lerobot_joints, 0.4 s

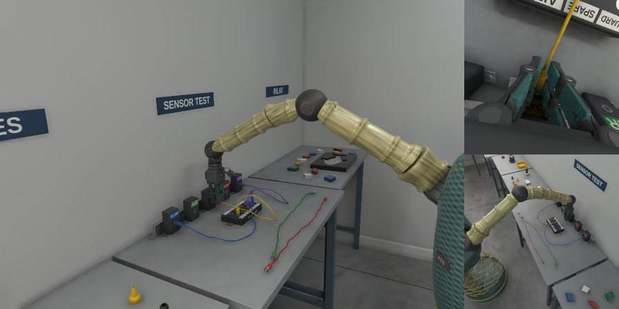R joints 127 16 -19 64 7 -62 -1, 877 -571 55, -1 1 -100, 44 90 0, 13. Torso joints 531. Base. Camera 666 799 590, 9 -97 -23, -100 -9 -4
{"j1.pos": 126.5, "j2.pos": 16.1, "j3.pos": -18.7, "j4.pos": 64.3, "j5.pos": 6.8, "j6.pos": -61.6, "j7.pos": -1.4, "grip.pos": 11, "t1.pos": 531.0, "forward.pos": 0.0, "left.pos": 0.0, "turn_left.pos": 0.0}

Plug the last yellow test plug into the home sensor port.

{"j1.pos": 127.5, "j2.pos": 15.4, "j3.pos": -19.7, "j4.pos": 66.3, "j5.pos": 7.8, "j6.pos": -59.6, "j7.pos": -1.9, "grip.pos": 0, "t1.pos": 531.3, "forward.pos": 0.2, "left.pos": 0.0, "turn_left.pos": 0.0}
